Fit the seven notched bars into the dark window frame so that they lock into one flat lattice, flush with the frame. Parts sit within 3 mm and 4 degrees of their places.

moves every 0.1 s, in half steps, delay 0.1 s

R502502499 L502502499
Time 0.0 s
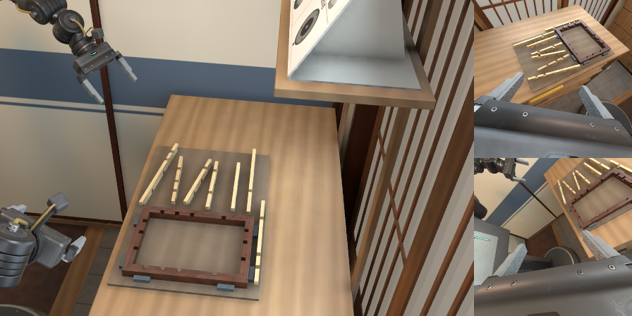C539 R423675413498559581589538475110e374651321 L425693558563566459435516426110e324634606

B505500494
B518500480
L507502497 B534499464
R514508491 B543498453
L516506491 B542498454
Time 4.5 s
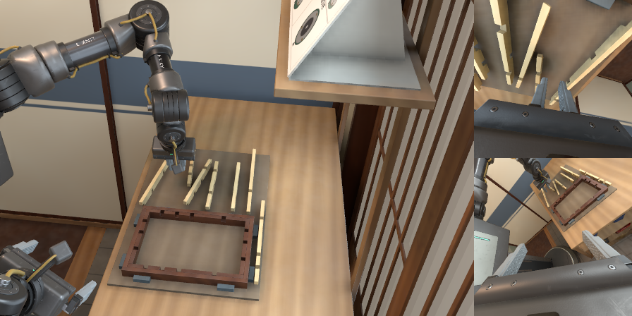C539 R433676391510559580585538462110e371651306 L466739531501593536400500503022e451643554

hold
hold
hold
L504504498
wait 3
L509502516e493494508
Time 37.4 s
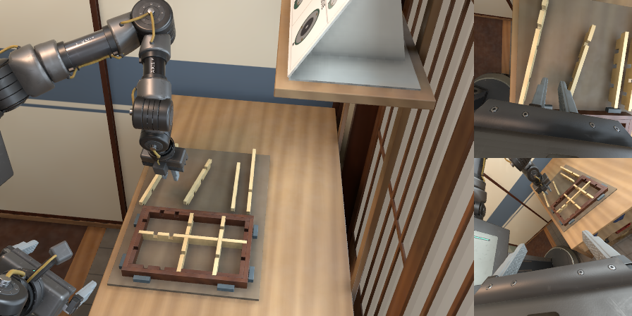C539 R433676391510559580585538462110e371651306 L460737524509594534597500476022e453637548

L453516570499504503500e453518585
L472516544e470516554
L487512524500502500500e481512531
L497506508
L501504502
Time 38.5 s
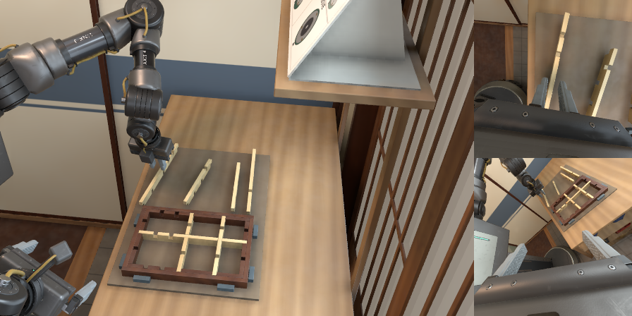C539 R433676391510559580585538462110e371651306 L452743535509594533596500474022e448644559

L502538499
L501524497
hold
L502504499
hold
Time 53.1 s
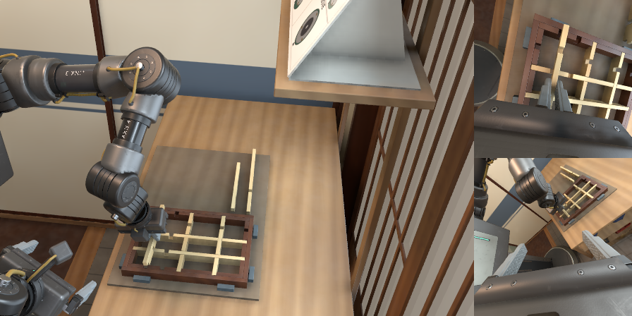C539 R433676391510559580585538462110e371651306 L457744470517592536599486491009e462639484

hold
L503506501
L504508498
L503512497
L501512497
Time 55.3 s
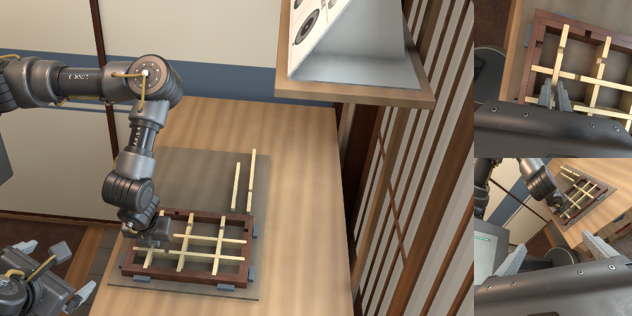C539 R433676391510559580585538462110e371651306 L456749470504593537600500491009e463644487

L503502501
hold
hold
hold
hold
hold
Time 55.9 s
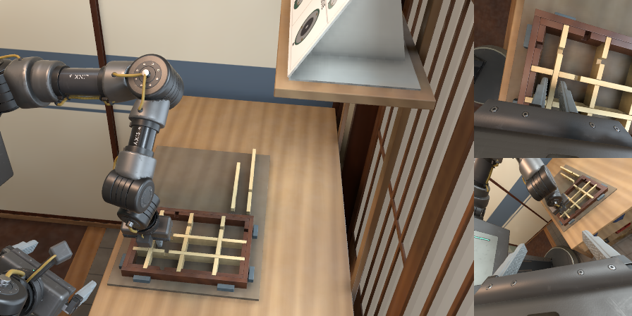C539 R433676391510559580585538462110e371651306 L457749470504593537600500491022e464644487

L502492499
L502478499
L504458500e493458508
L510446507
L528452527
L547468549503500501500
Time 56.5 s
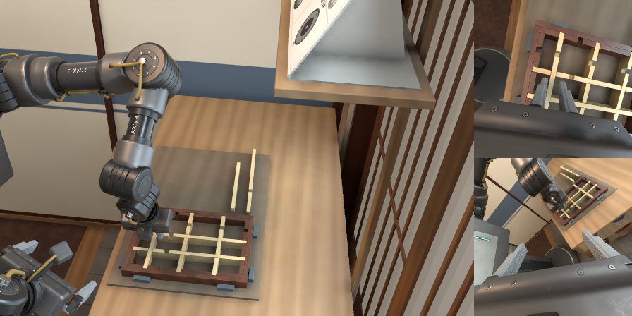C539 R433676390510559580585538462110e371651306 L458740471504593537600499491022e462635491

L573486572
L589498589503498501500e502492572
L595502597504498500500
L595502597
L596502599504500498500
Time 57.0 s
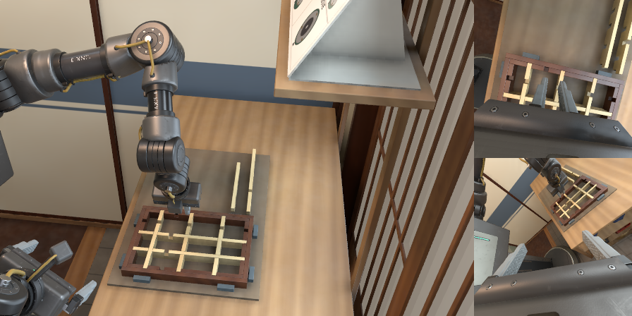C539 R433676391510559580585538462110e371651306 L477737492503592540600501492022e463634509

L599502600504500498500
L599502600e499520551
L599502600504500498500e500522542
L598504598e503534534
L595506595504500498500e506544522
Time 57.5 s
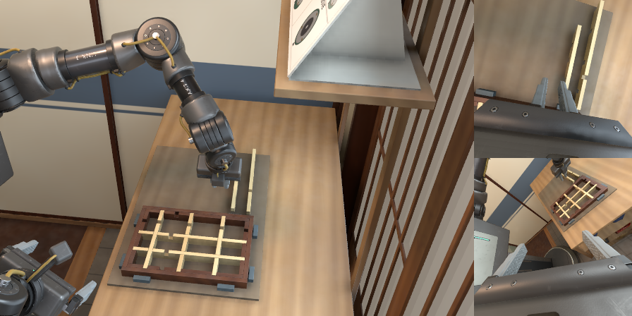C539 R433675391510559580585538462110e371651306 L502737517503591541600501492022e463640520

L583512585504500498500e508552512
L569516569504500498500e508550498
L547516544e505532496
L526514519e502520499
L512508503
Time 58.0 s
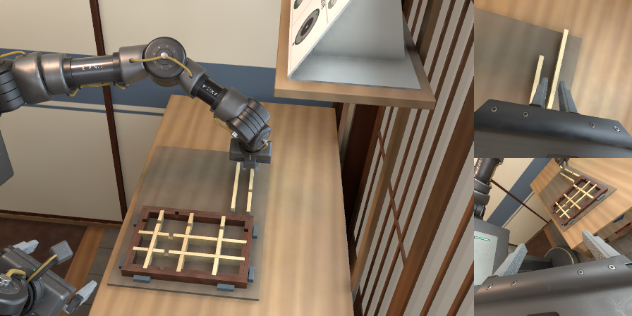C539 R434676391510559580584538462110e371651306 L519739535503590543600501493022e465651519

L504504500
hold
hold
hold
hold
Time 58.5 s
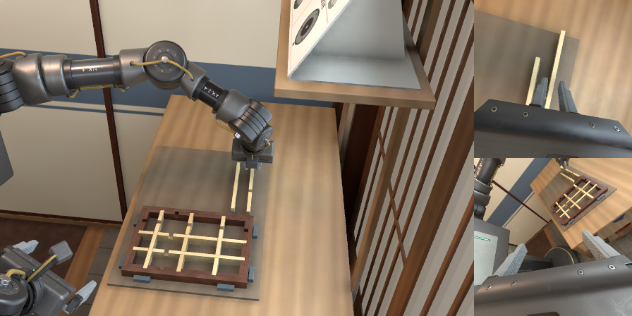C539 R433676391510559580585538462110e371651306 L519740535503590543600500492022e465651519

L503514497
L503528497
L503544497503502501500
L505550496e504540498
L503540497
L502524499
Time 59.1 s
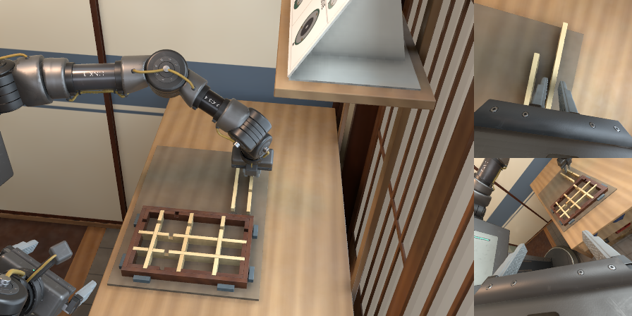C539 R433676391510559580585538462110e371651306 L519748534503590544600500491022e466659517

hold
L502506499
hold
L504504498500500500478
hold
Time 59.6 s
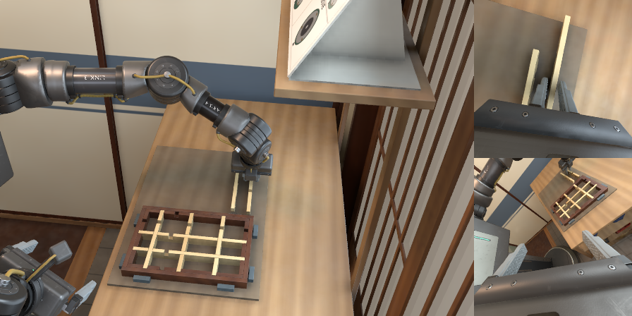C539 R433676391510559580585538462110e371651306 L519750534504590544600500491022e466660517

hold
L503502501
hold
hold
hold
hold
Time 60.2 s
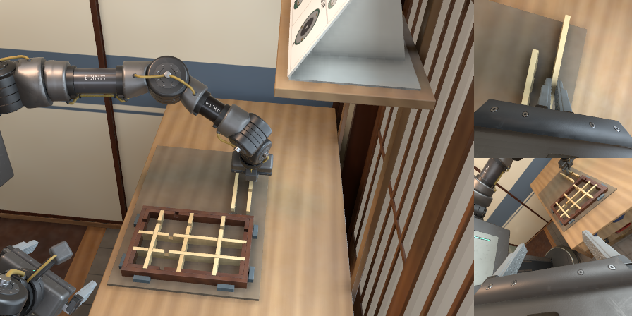C539 R433676391510559580585538462110e371651306 L519750535504590544600500491009e466660517

L502492499
L502482499
L504464498
L500452496500502500500
L492450482499514498500
L480456465499530498500
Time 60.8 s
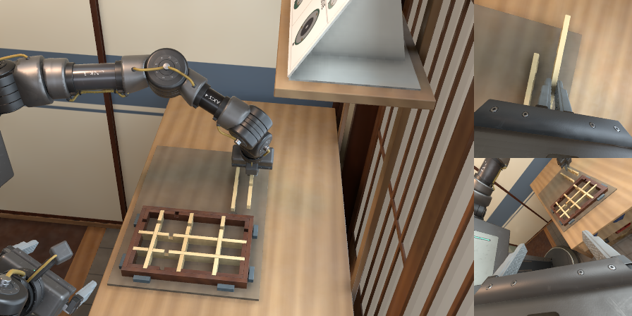C539 R433676391510559580585538462110e371651306 L519741534505590544599500490009e465652522

L467474443498552496500e478450572
L456488423498568496500e475466575
L449498409496578495500e476472566
L444502402496582495500
L441504400494584496500
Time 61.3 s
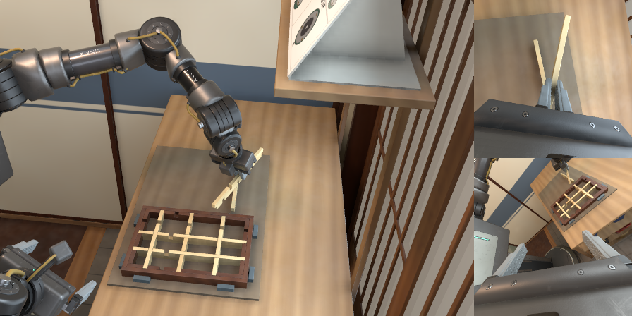C539 R433675391510559580585538462110e371651306 L509736517530589533580495440009e459643537

L437504397493586499500
L438506399493584499500e483518545
L436508400493584499500e484522542
L441516410493574499500
L451520423494564501500
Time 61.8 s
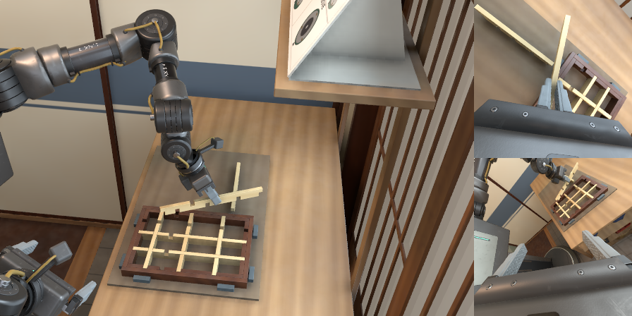C539 R433676391510559580585538462110e371651306 L492736491545589498518489402009e456646545

L468530449495544503500
L482532471496526502500
L492528488
L498518496
L502510499
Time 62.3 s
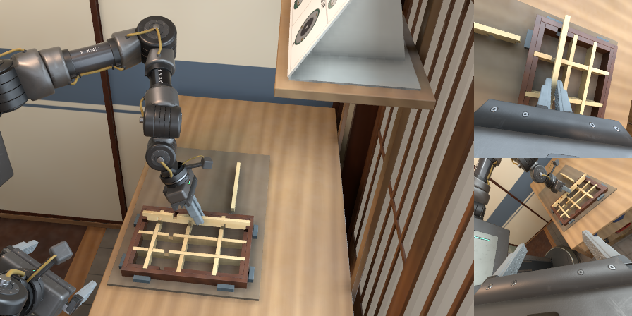C539 R433676391510559580585538462110e371651306 L485742481543589483491486401009e456651547

hold
hold
hold
L502506499
L502510499499500498500
L500512500
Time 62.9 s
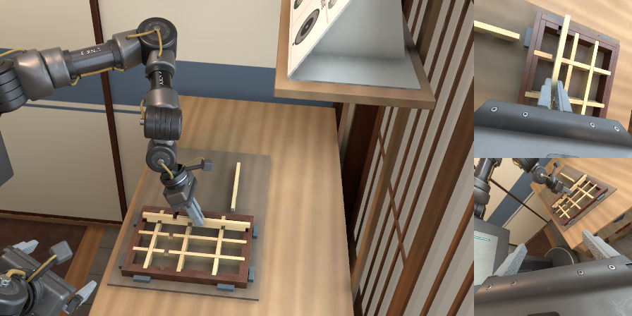C539 R433676391510559580585538462110e371651306 L486743481543589484491486401009e456652547

L498512501497500499500
L500510500
L500510500
L496510500
L496512500
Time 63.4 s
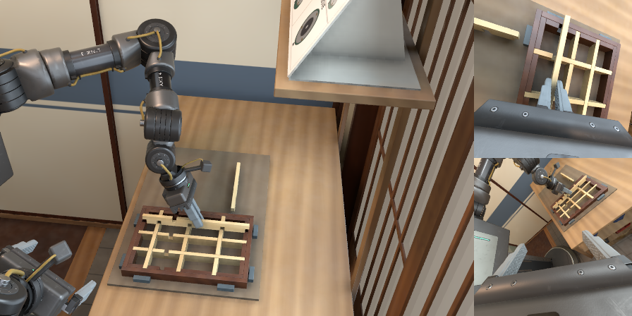C539 R433675391510559580585538462110e371651306 L485744481543588482491485402009e456653548

L500514500
L504510500
L504510498
L504512498
L504514498
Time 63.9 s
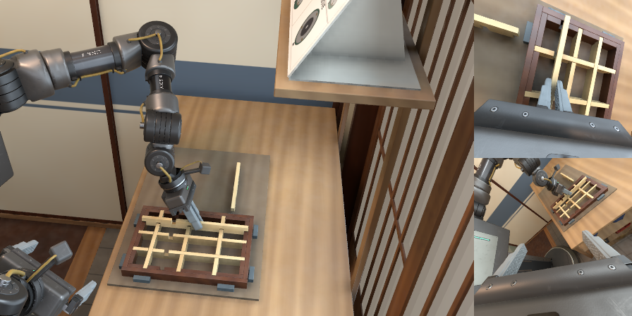C539 R433675391510559580585538462110e371651306 L485746482543588482491485402009e456654548

L503512501
L502510504
L503510505
L502510508
L503512507504500500500
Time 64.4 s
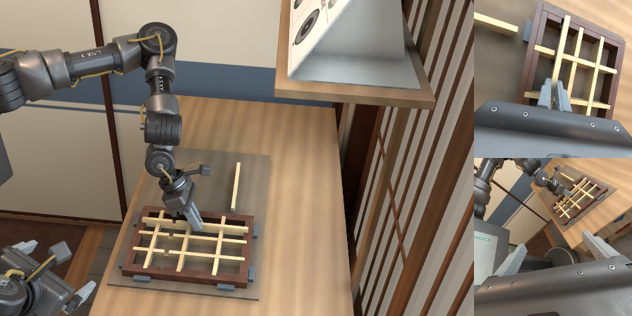C539 R433676390510559580585538462110e371651306 L485747482543588482491484402009e455655549

L503516505511500499500
L504514498515500500500
L501512497517500499500
L501510497514500498500
L502512499511500499500
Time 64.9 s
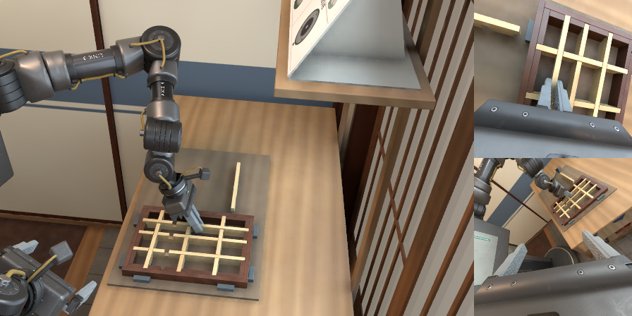C539 R433676390510559580585538462110e371651306 L485749482544589491491495401009e460654540

L502512499506500499500
hold
hold
L502510499501500502500
L502508499501500502513
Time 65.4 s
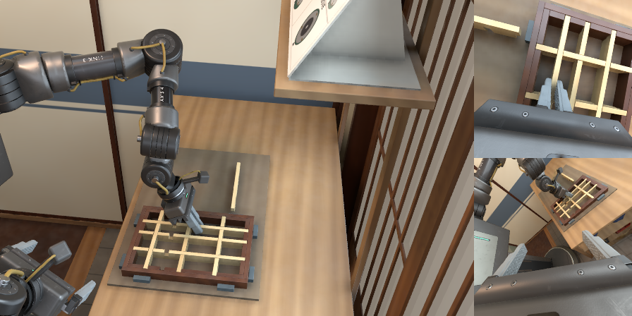C539 R433675391510559580585538462110e371651306 L485750482545589495491499400009e461654537

L502506499
hold
hold
hold
hold
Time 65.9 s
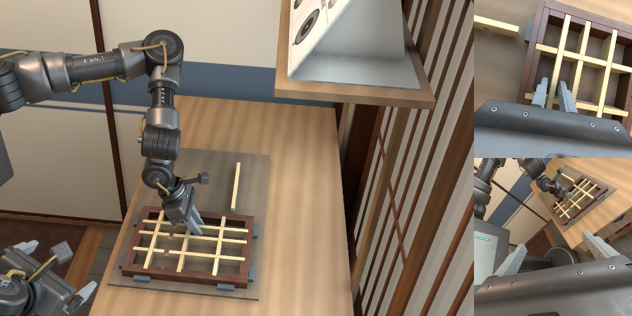C539 R433676391510559580585538462110e371651306 L485750482545589495491499400022e461654537

hold
L502492499
L503476501
L503456503500498500500
L505444506500494500500
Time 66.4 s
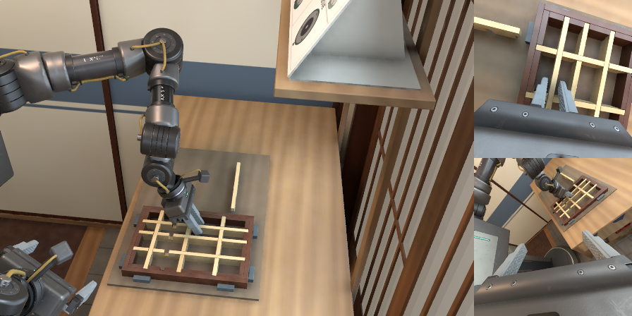C539 R433676391510559580585538462110e371651306 L485747483544589495491499400022e460651538

L515448517500478500500
L525466535501460502500
L536484554501440502500
L543496568501426502500
L544502572501420502500e507492477
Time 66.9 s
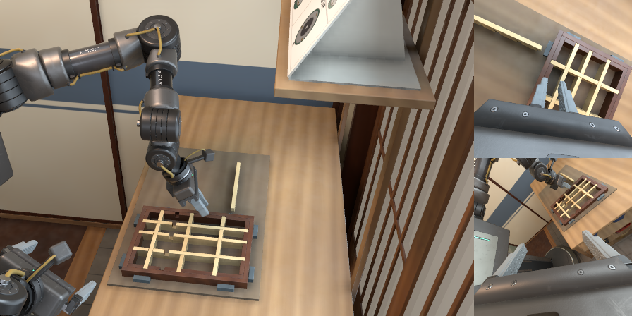C539 R433676391510559580585538462110e371651306 L490737491543590509524499403022e460645536

L543504575501418502500e507486472
L542502571501420502500e506482471
L542502571501418502500e506492475
L541504569501418502500
L540508567501422502500
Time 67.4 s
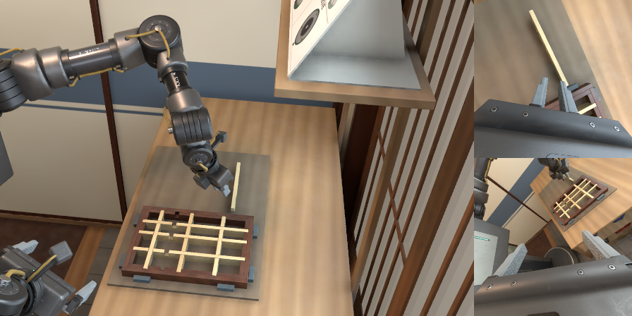C539 R433676390510559580585538462110e371651306 L501737510524590535583500444022e462644530

L534512559500432500500e508516479
L528516547500444500500e508512474
L520514528500464500500e506508480
L510510513500480500500e502502490
L504508505
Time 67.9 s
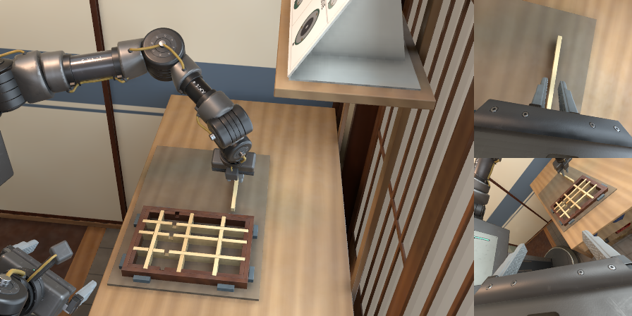C539 R433676391510559580585538462110e371651306 L507739522504591542600500490022e464647523

hold
hold
hold
L504514498
L504528498
L502542499
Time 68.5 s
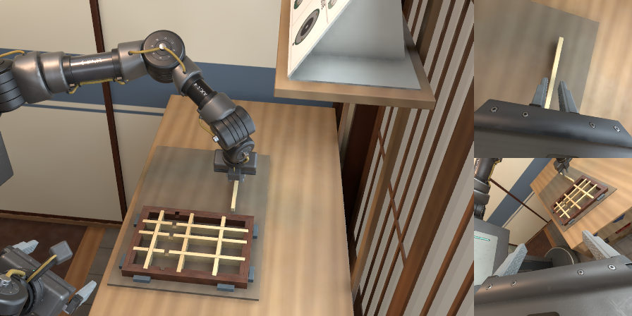C539 R433676391510559580585538462110e371651306 L508741522503591542600500492022e464649522

L502548499
L502540499
L502524499
hold
hold
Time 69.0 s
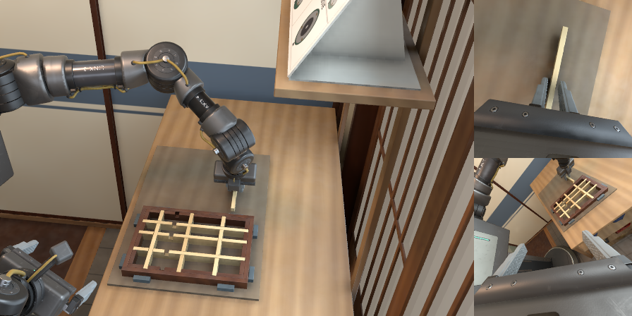C539 R433676391510559580585538462110e371651306 L508750522503591542600500492022e465654521

hold
L502504499500500500478
hold
hold
hold
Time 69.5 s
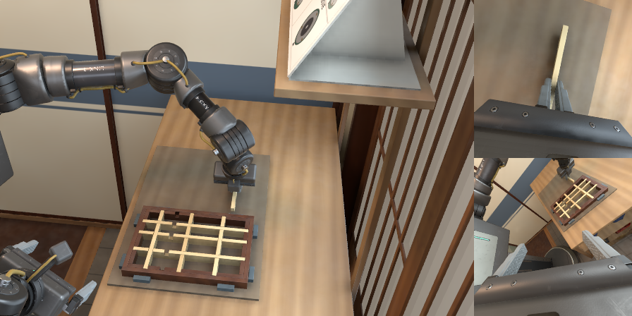C539 R433676391510559580585538462110e371651306 L508750522503591542600500492009e465654521

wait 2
L502492499
L502480499
L502464499
L500454496
L489450481
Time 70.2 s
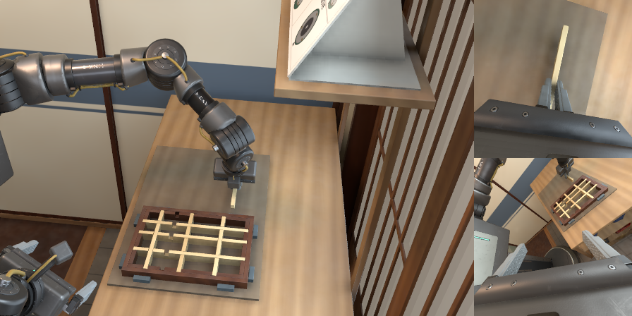C539 R433676391510559580585538462110e371651306 L508744522504591542600500492009e464650523

L475456461499500498500e494452501
L457472436500500496500e495454489
L442486417499500494500e497456470
L432498406499500494500e500464456
L429502398499500494500e501470445
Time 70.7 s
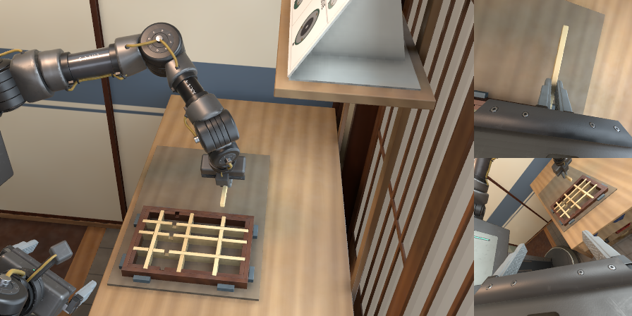C539 R433676391510559580585538462110e371651306 L497736508508591541600496491009e463639517

L427502399500500496500e500472429
L427504399500502496500e499478421
L426504397499502494500e496480414
L429508398499500494500e490478406
L437512410498500496500e488492407
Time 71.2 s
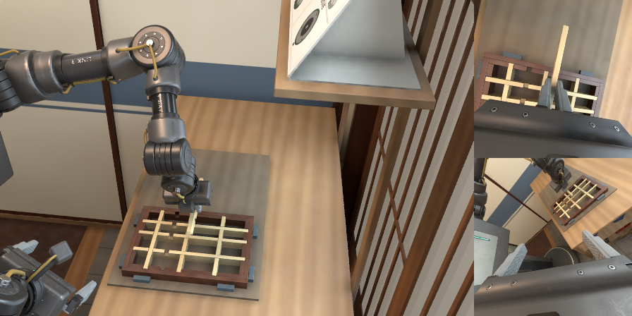C539 R433676391510559580585538462110e371651306 L478736482514590541599489490009e463634495

L446520426498500496500e489506424
L466526450
L482532471499500498500
L495526489
L500516496
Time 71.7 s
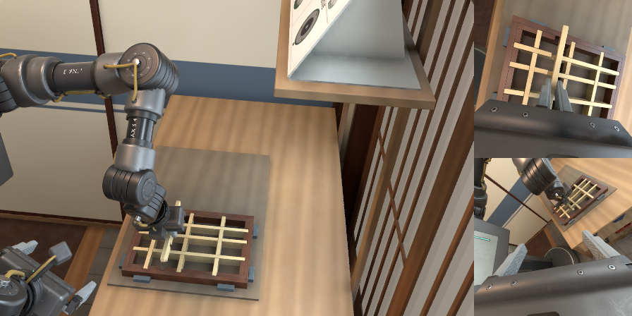C539 R433676391510559580585538462110e371651306 L467741468517590541599486491009e461638483

L502508499
hold
hold
hold
L502504499
L502510499
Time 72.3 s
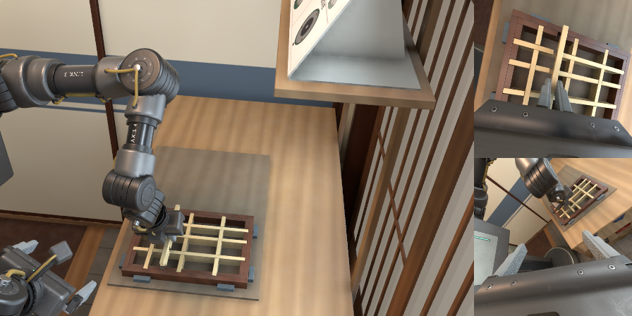C539 R433676391510559580585538462110e371651306 L467742468517590540599486491009e461639482

L501512497
L502510499
L503508501
L502508504
L503508505
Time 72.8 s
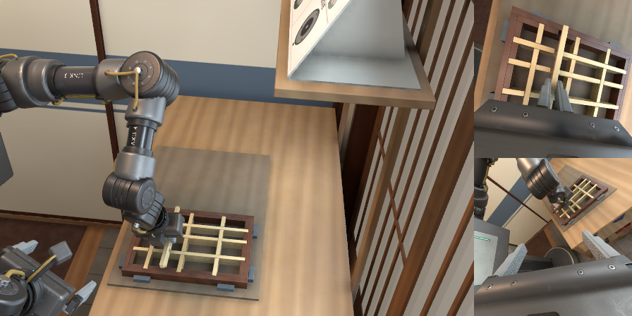C539 R433675390510559580585538462110e371651306 L467744468517590541598486490009e462640482

L503510503
L503514501
L502518499
L502522499
L502526499
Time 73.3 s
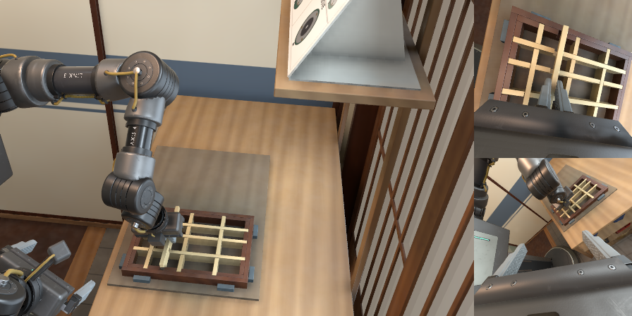C539 R433675391510559580585538462110e371651306 L467744468518590541598485490009e462640482

L506504499500500500500
hold
hold
L500506500
hold
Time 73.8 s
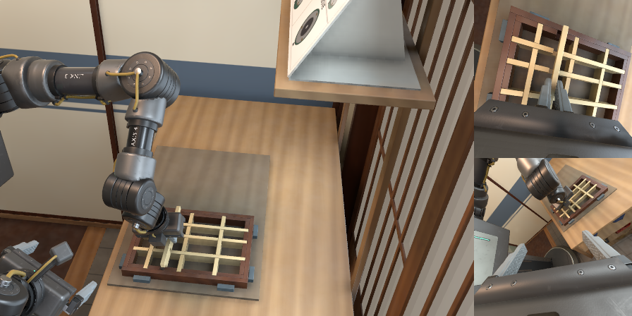C539 R433676391510559580585538462110e371651306 L468744468518589541598484490009e462640482

hold
L502502499
L502498499
L502496499499500503500
L502494499
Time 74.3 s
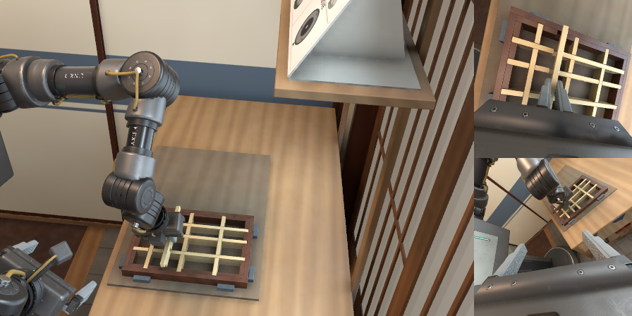C539 R433676391510559580585538462110e371651306 L468743468517590541598485490009e462639482

L501492497499500503500
L499494498
hold
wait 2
L504506498
L502510499500498500500
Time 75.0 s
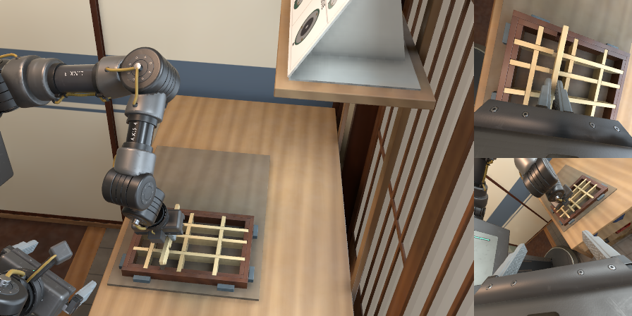C539 R433676391510559580585538462110e371651306 L467742468517590540599486490009e462638483

L502514499
L502514499
L502512499502500499500
L503508501
L503508503
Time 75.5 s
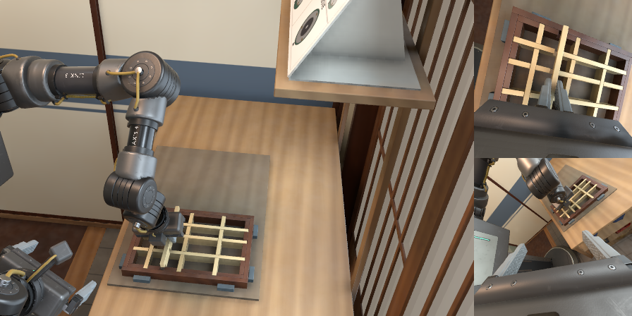C539 R433675391510559580585538462110e371651306 L467744468517589541599486491009e462640482

L504508505498500501500
L503510503
L502510499
L500510496
L500510496
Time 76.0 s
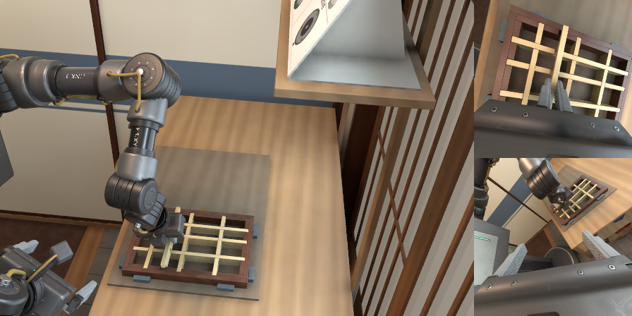C539 R433676391510559580585538462110e371651306 L468745469517590541599486491009e462642482

L501512497
L502512499
L501510502
L498508501
L496508502
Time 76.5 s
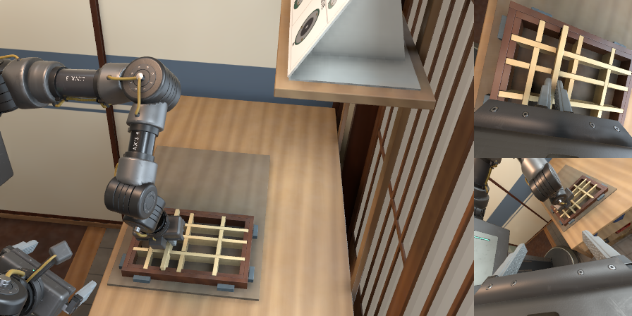C539 R433675390510559580585538462110e371651306 L467747468517590541599485491009e462643482

L494508501499500503500
L497510499500500509500
L502510499501500513500
L504512500500500515500
L504512500500500515500
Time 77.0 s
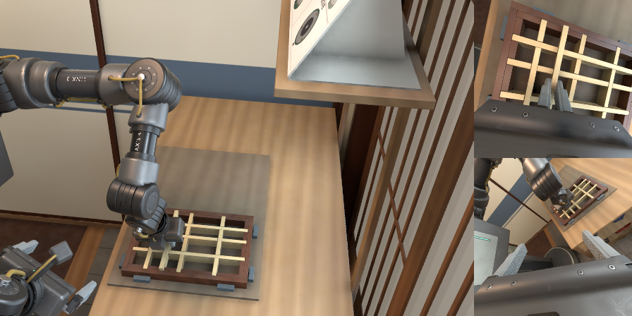C539 R433676391510559580585538462110e371651306 L467748468512590541599491491009e463644483

L504512500501500513500
L503514501502500508500
L502510499
hold
hold
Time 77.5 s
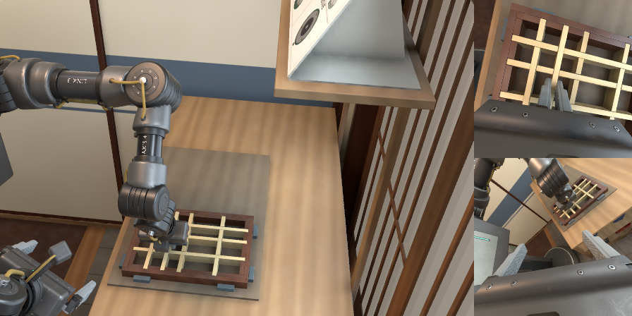C539 R433675391510559580585538462110e371651306 L467750469505591542600499491009e463646483

L502506499
L502504499501500502513
hold
hold
hold
hold
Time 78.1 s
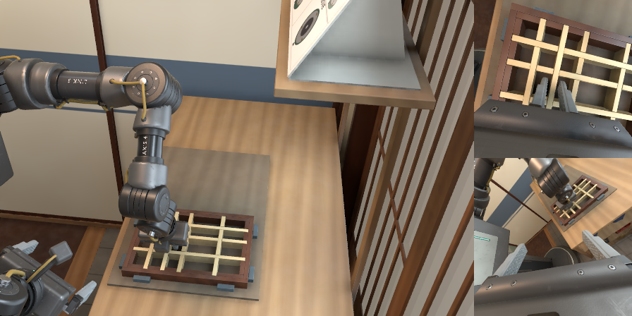C539 R433676391510559580585538462110e371651306 L467750469504590542600500491022e463646483

hold
L502488499
L502472499
L502448499497500499500e495450518
L500430500494500496500e492432530
L494424501482502490500e492424559
